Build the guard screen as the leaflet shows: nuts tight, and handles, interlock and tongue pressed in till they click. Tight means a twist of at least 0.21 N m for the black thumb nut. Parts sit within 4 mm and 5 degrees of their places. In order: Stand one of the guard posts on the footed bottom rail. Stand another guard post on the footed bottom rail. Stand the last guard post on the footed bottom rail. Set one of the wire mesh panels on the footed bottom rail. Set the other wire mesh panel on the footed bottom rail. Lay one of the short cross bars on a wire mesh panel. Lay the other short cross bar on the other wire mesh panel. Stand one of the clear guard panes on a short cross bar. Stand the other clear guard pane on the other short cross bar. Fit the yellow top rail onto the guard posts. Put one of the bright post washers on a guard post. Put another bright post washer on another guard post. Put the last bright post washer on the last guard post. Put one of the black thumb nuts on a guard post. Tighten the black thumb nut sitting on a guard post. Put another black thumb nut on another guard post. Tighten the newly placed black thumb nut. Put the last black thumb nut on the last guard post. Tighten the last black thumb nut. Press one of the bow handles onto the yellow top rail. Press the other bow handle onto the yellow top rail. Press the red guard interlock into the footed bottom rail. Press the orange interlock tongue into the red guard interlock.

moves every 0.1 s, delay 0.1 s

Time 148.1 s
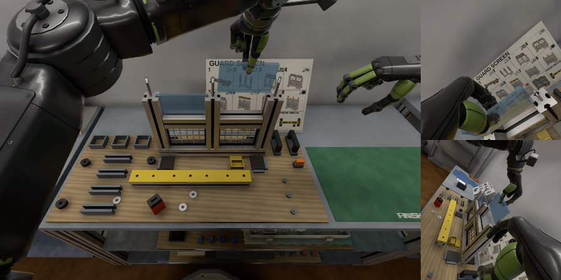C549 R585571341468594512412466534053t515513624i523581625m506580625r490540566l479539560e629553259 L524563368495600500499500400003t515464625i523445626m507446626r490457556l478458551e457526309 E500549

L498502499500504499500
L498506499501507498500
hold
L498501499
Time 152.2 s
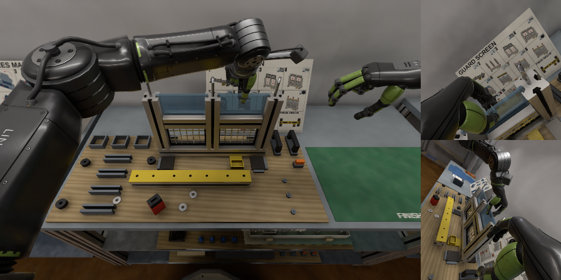C549 R580575341470595512415468542056t515511624i523582625m506583625r490540566l479539560e630553256 L523587368501600501492501400004t515465624i524445626m506446626r490457556l478458551e448539313 E500549

R466528495496518497500 Lt500505500i500495500m500495500
R466529496496518497500 Lt500508500i500491500m500489500r500502504l501502502
R465529496496518497500 Lt500504500i500493500m500492500r500501503l500501503
R465528495496518497500 L498496499t500502500i500495500m500494500r500502507l501502506
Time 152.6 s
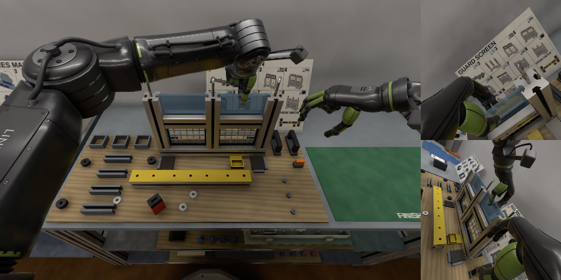C549 R564590339480597512429477567057t515511624i523583625m506583625r490540566l479539560e631555255 L523587368501600501492501400019t515471625i524438626m507438625r490458558l478459552e449539313 E500549

R465527495496518497500 L498483498t500512500i500486500m500486500r500501504l500501504
R465528496496518497500 L496469494t500518500i500481500m500481500l500500502
R466528496496518497500 L487466482500499499500r500500502l500500502
R466528496496518497500 L475472469500499500500l501501503e472482496
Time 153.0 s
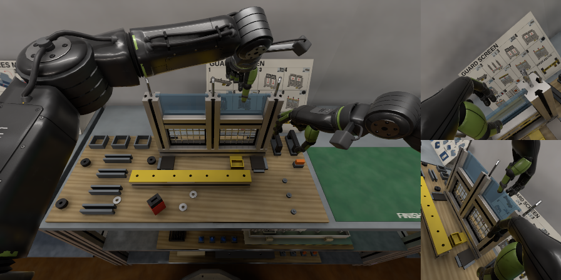C549 R550603338487599510448485584057t515511624i523583625m506583625r490540566l479539560e627559266 L522579366502600501492501400049t515485625i524421626m507421626r490459562l478460557e446534312 E500549

R465528497496518497500e477518540 L466483462500499500500r500500502e461484494
R465528497496518497500 L461495462500499500500r500500502
R467528497496518497500 L458508466499499501500
R469530498496518496500 L458517472499499501500r500501501
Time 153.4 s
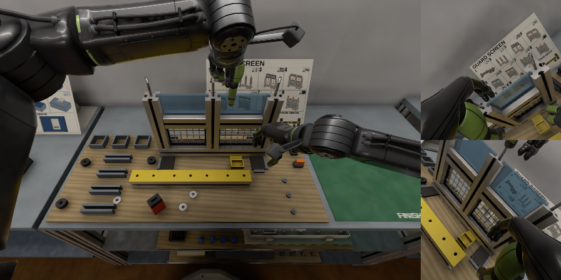C549 R536616336494600506472493596057t515511624i523583625m506583625r490540566l479539560e615568283 L508573351502600502494502400058t515490624i524417626m507416626r490459565l479461559e428530310 E500549

R473531498496517496500 L458526479
R478531498497516497500 L459531485499499500500
R486527498498512498500 L460535489e463518488
R493521498498507499500 L460536492499499501500
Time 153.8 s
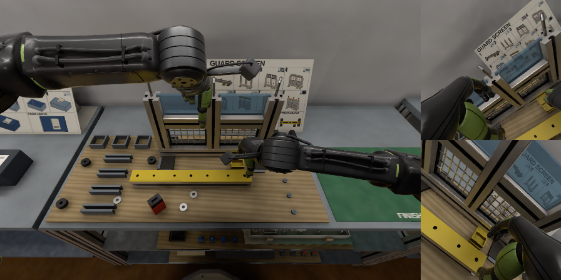C549 R527628336499600502494498600057t515511624i523583625m506583625r490540566l479539560e604577292 L493583343502600501495501400059t515490624i524417626m507416626r490460566l479461560e415535307 E500549

R498511498499504499500 L461536493
R500503499e498499502 L461536494499499501500
L461535494
L460534493500499500500
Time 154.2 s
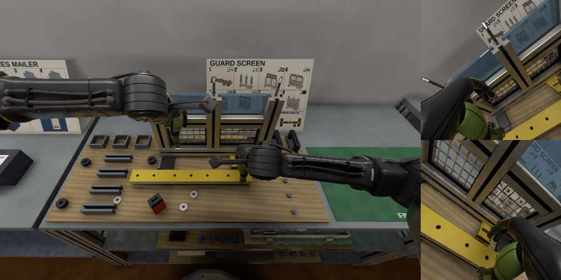C549 R525634335500600500501500600057t515511624i523583625m506583625r490540566l479539560e600581294 L474601340501600500497500400058t515490624i524417626m507416626r490460566l479461560e396546297 E500549

L459534492500499500500
L459533492
L459533492500499501500e473512470
L461533491e477509471
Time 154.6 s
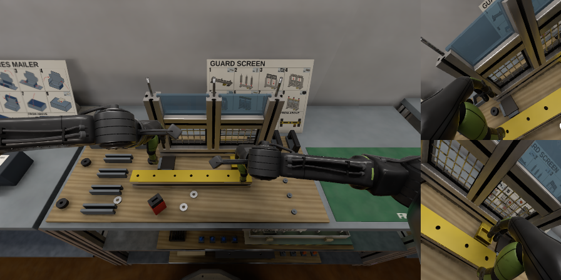C549 R525634335501600500501500600057t515511624i523583625m506583625r490540566l479539560e600581294 L456616337501600500498500400058t515490624i524417626m507416626r490460566l479461560e383554285 E500549

L467531492500499500500
R501499499 L473529493
L483525496
L493520498
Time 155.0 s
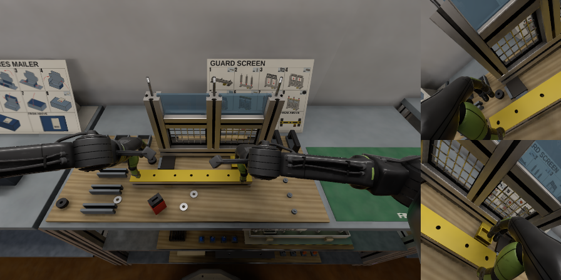C549 R525634336501600500501500600057t515511624i523583625m506583625r490540566l479539560e600580294 L444628334500600500499500400059t515490624i524417626m507416626r490460566l479461560e378557277 E500549

L498511499500499501500
hold
hold
hold
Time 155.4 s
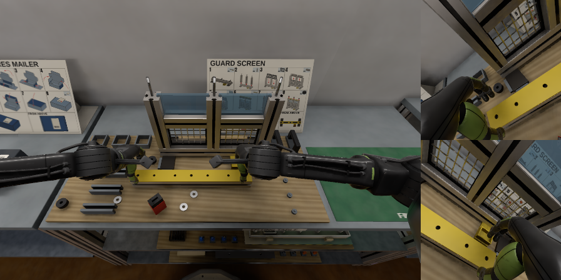C549 R525634336501600500501500600057t515511624i523583625m506583625r490540566l479539560e600580294 L442634334500600499499499400059t515490624i524417626m506416626r490460566l479461560e377559276 E500549

hold
hold
R501499499 L502499499
L503499499
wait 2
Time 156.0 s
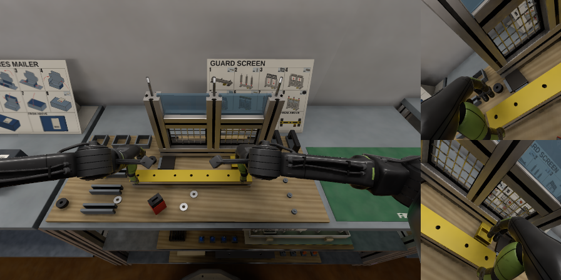C549 R525634335501600500501500600057t515511624i523583625m506583625r490540566l479539560e600580294 L442634334500600499499499400059t515490624i524417626m506416626r490460566l479461560e378559276 E500549

hold
R501510499 L500510499
R501521499 L500520499
R500523499 L501522500
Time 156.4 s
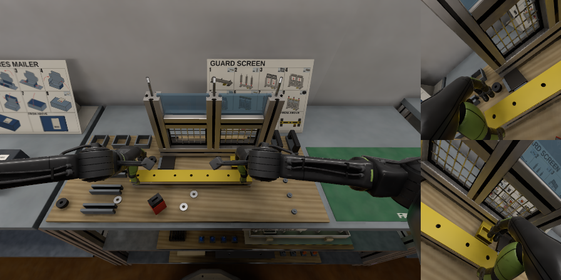C549 R526638335501600500501500600057t515511624i523583625m506583625r490540566l479539560e600583293 L442638334500600499499499400059t515490624i524417626m506416626r490460566l479461560e378562277 E500549

R500518499 L501518500
R501514499 L500514499
R500510498 L500510498
R500505499 L500505499
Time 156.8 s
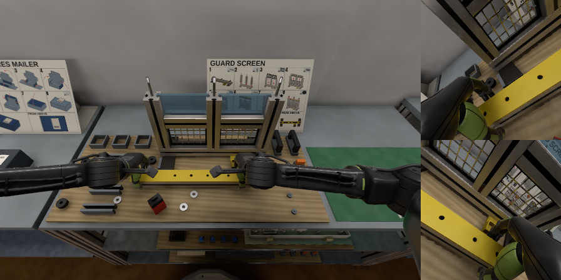C549 R526645335501600500501500600057t515511624i523583625m506583625r490540566l479539560e599585291 L442645334500600499499499400059t515490624i524417626m506416626r490460566l479461560e379564278 E500549

hold
hold
Rt500506500i500494500m500494500 L501499499t500494500i500506500m500506500
R501500499t500502500i500499500m500499500 Lt500488500i500512500m500512500
Rt501508500i500497500m500497500r500500499l500500499 Lt500488500i500512500m500512500
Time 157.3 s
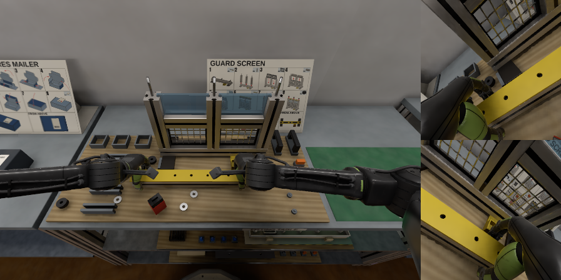C549 R525646335501600500501500600051t515513624i523580625m506580625r490540566l479539560e599586291 L442646334500600499499499400052t515487625i524420626m506420626r490460566l479461560e380565278 E500549

Rt501514498i500494499m500494499r500500497l500500497 Lt500497499i500501499m500502499
Rt501518497i500491499m500492498l501500497 Lt501494499i499502499m500502498r500499498l500499498
Rt501515497i500492499m500493498r500500497 Lt501487498i499505499m500505498r500500497l501500497
Rt501516497i499492499m500492498r500500497l501501498 Lt501486497i499508499m499507498r500500497l501500497
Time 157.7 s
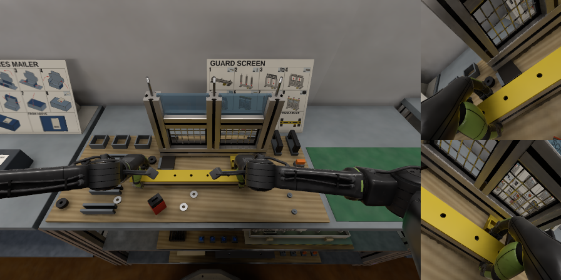C549 R525646335501600500501500600041t515520624i524576625m506576625r490540563l479540557e599586291 L442646334500600499499499400042t515481624i524424625m507424625r490459565l479461558e380565278 E500549

Rl500500498 Lt501485497i499510499m499510498r500500497l501500497
Rm500492499r500500497l500500498 Lt501485497i499511499m499511498r500500497
Rr500500497l500500498 Lr500500497l500500498
Rl500501498 Lr500500497l500500498
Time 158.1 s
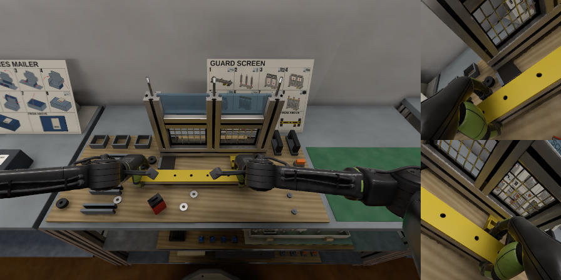C549 R525646335501600500501500600040t515520624i523575625m506575625r490540560l479540554e599586291 L442646334500600499499499400040t515480624i523425626m506425625r490460561l479461555e380565278 E500549

R500497499t501517497r500501498l500501498 L500497499e500495502
R500489499 L500489499t501484497i499509498m500509497r500499497l500499498
R501479500e503489504 L501479500
R503465501r499501498l500501499e506481506 L503465501
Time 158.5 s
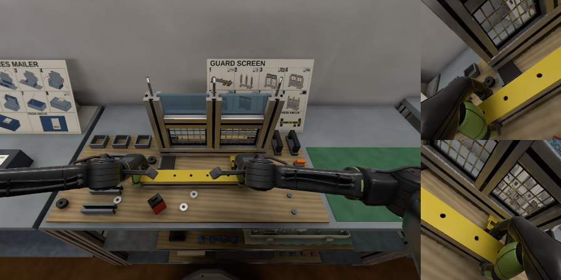C549 R525644335501600500501500600040t515520624i523575625m506575625r490541558l478541552e599586291 L442645333500600499499499400040t515481624i523426626m506426626r491460558l479461553e379564278 E500549

R506456502e507478506 L505454503
R508449505e509474506 L508448505m500508498r499499499l500499499
R510446506r500502499l500500499 L510447506
R510445507 L510446507
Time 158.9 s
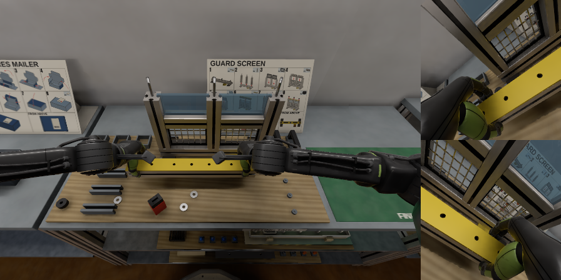C549 R528625337500600500501500600040t515520624i523575625m506575625r490542556l478542551e603574294 L445625336500600500499500400040t515481624i523426625m506426625r490459557l479459552e378554278 E500549

R510446506 L509446507r500498499l500499499
R509446506e505473503 L508446506e506477505
R508446505e504472503 L508446505e506475505
R508446506500500500500e502472504 L507445506e506477506
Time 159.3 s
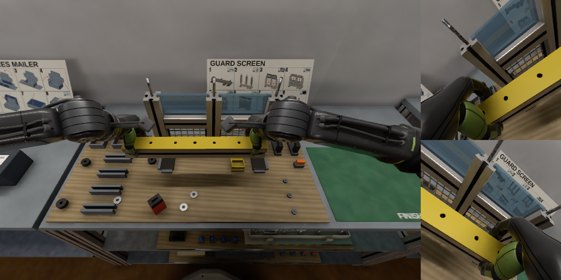C549 R531605340500600500501500600040t515520624i523575625m506575625r490543556l478542551e605566295 L448605339500600500499500400040t515481624i523426625m506426625r490457556l478458551e379548279 E500549

R507446507e500474504 L507446507e507477506
R508447510e498474504 L507447510
R508448513 L508448514
R510450518 L510450519
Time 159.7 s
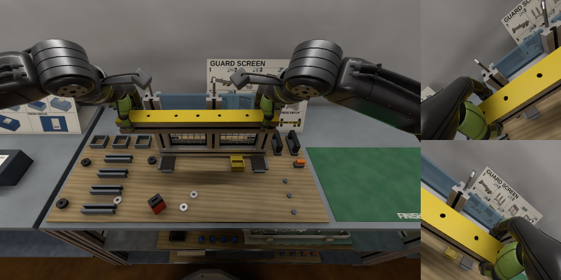C549 R534582344500600500501500600040t516520624i523575625m506575625r490543556l478542551e605554297 L451583343500600500499500400040t515481624i523426625m506426625r490457555l478458550e383538282 E500549

R512453523 L511453524t500483496i500508498
R513457529 L513457529
R514462532 L514461532
R514471533 L514471532e528485518
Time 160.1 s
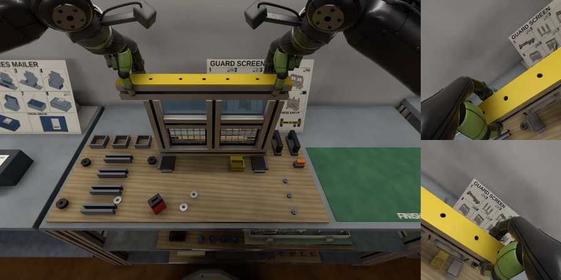C549 R539561356500600499501501600040t516520624i523575625m506575625r490543556l478542551e601543299 L456562356499600499500499400040t515481624i524426625m506426625r490457555l478458550e394528291 E500549

R513482530 L513481529e525490516
R509497519 L509497519e516499512
R504508508 L504509509e506504506
R501509501 L500510501
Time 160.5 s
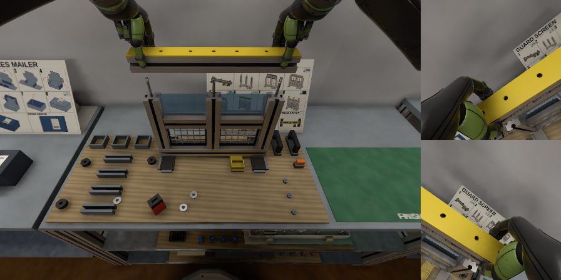C549 R544556366500600499501501600040t515520624i523575625m506575625r490543556l478542551e598542300 L460556366499600499500499400040t515481624i524426625m506426625r490457555l478458550e401525295 E500549

hold
hold
hold
hold
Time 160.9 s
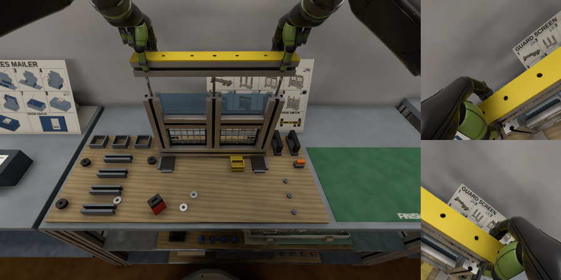C549 R544558367500600500501500600040t516520624i523575625m506575625r490543556l478542551e599543300 L460559367499600500500500400040t515481624i524426625m506426625r490457555l478458550e401526295 E500549

hold
hold
L499498498
hold
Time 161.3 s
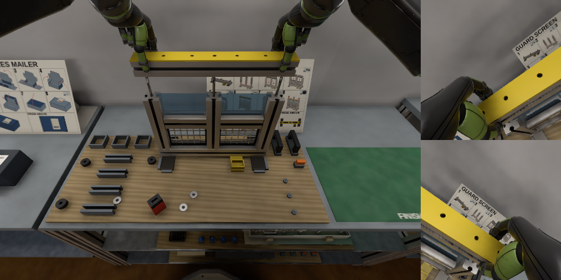C549 R544558367500600500501500600040t516520624i523575625m506575625r490543556l478542551e599543300 L460559367499600500500500400040t515481624i524426625m506426625r490457555l478458550e401526295 E500549

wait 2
R501502498 L500501498
R501505497 L500505498
hold
R500499498
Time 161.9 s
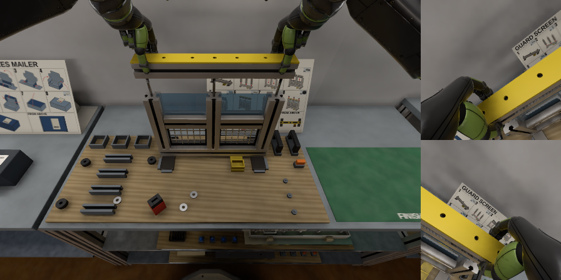C549 R544560367500600500501500600040t516520624i523575625m506575625r490543556l478542551e599544300 L460561367499600500500500400040t515481624i524426625m506426625r490457555l478458550e401527295 E500549

L499498498
hold
hold
R501500499 L500501498
R501503499 L500504497
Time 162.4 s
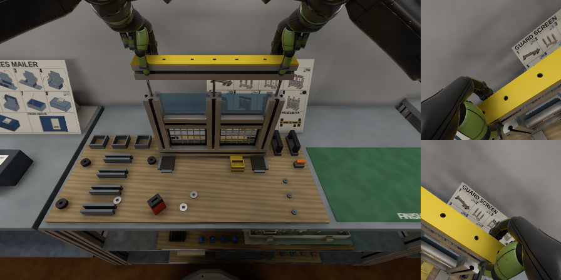C549 R544561367500600500501500600040t516520624i523575625m506575625r490543556l478542551e600545300 L460562367499600500500500400040t515481624i524426625m507426625r490457555l478458550e400527296 E500549

R500505498 L500506498
R500506498 L499506498
R500506498 L499506498
R500505498 L500505498
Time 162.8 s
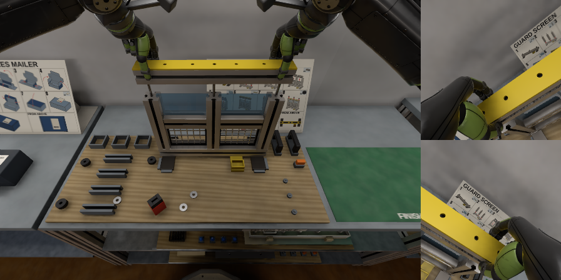C549 R544564367500600500501500600040t516520624i523575625m506575625r490543556l478542551e600546299 L460565366499600500500500400040t515481624i524426625m507426625r490457555l478458550e400529296 E500549

R501501499501500500500 L500503498
R501499499
hold
hold
R500505498i500493499m499491497e500501500 L499504498
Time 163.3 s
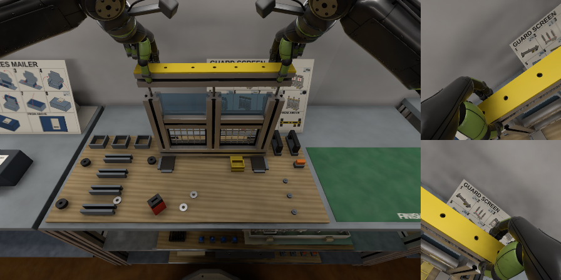C549 R544565367500600500500500600040t516520624i523575625m506575625r490543556l478542551e601547299 L460567366499600500500500400040t515481624i524426625m507426625r490457555l478458550e399529296 E500549

R500512498e503503498 L499512499
R500515498 L500516499
R500515499 L500514499t499483497
R500514499 L500512498
